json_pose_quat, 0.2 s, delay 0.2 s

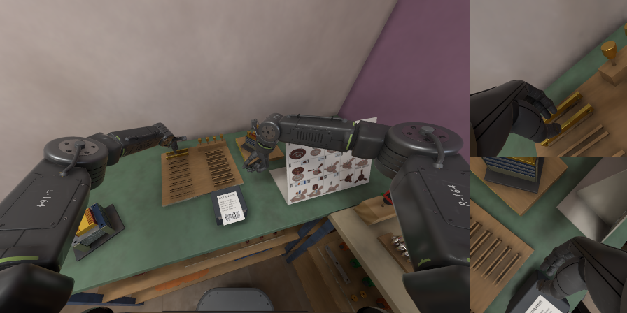R 525 -44 1002, -17 71 -69, 22 -65 -73, 14, tips 12 26 105, 20 52 106, 5 53 106, -8 34 56, -17 33 50. L 712 306 917, 1 0 -100, -94 -33 -1, 14, tips 13 -26 105, 20 -52 105, 5 -53 106, -8 -34 55, -18 -33 50. Base. Head 0 46. Camera 134 3 1466, 70 0 -72, 0 -100 0
{"right": {"position": [0.525, -0.044, 1.002], "rotation": [0.395, -0.907, -0.138, 0.033], "gripper": 0.014, "thumb": [0.012, 0.026, 0.105], "index": [0.020, 0.052, 0.106], "middle": [0.005, 0.053, 0.106], "ring": [-0.008, 0.034, 0.056], "little": [-0.017, 0.033, 0.050]}, "left": {"position": [0.712, 0.306, 0.917], "rotation": [0.004, -0.815, 0.580, -0.006], "gripper": 0.014, "thumb": [0.013, -0.026, 0.105], "index": [0.020, -0.052, 0.105], "middle": [0.005, -0.053, 0.106], "ring": [-0.008, -0.034, 0.055], "little": [-0.018, -0.033, 0.050]}, "base": [0.000, 0.000, 0.000], "head": [0.000, 0.800]}

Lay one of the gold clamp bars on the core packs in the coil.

{"right": {"rotation": [0.395, -0.908, -0.138, 0.032]}, "left": {"position": [0.711, 0.306, 0.885], "rotation": [0.009, -0.814, 0.580, -0.007], "thumb": [0.013, -0.026, 0.104], "middle": [0.005, -0.053, 0.105], "ring": [-0.008, -0.034, 0.056], "little": [-0.018, -0.033, 0.049]}, "head": [0.002, 0.799]}
